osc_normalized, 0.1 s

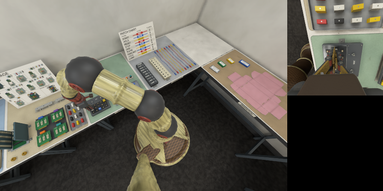R 535 330 60, -1 0 -100, 99 -12 -1, 0. Camera 24 155 881, 36 -28 -89, -62 -79 0

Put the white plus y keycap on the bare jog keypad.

[-0.007, -0.104, 0.032, 0.002, -0.001, 0.061, 0.65]
